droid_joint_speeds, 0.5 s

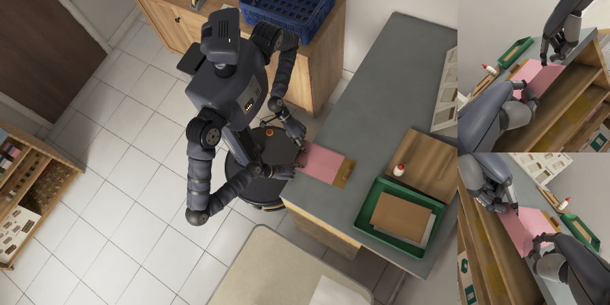R joints 19 55 -85 125 -21 -42 67, 305 -100 798, 15 13 -98, 77 61 20, 0, tips 33 78 94, 29 110 122, 5 40 64, -10 37 58, -22 38 55. L joints -8 37 -70 124 -42 -61 68, 261 48 798, 22 -8 -97, -92 31 -24, 0, tips 33 -78 95, 29 -110 121, 5 -40 64, -10 -38 59, -22 -38 55. Torso joints 771. Base. Camera 717 -478 2454, -40 18 -90, 81 53 -25

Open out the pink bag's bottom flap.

[0.02, -0.01, 0.00, -0.02, 0.03, 0.01, -0.01, 1.00, 0.000, 0.000, 0.000, 0.000, 0.000, 0.000, 0.000, 0.000, 0.000, 0.000, 0.000, 0.000, 0.000, 0.000, 0.000, 0.01, 0.00, 0.01, -0.06, 0.00, 0.05, 0.03, 1.00, -0.002, 0.000, 0.000, 0.000, 0.000, 0.000, 0.000, 0.000, 0.000, 0.000, 0.000, 0.000, 0.000, 0.000, 0.000, 0.000, 0.000, 0.000, 0.000]
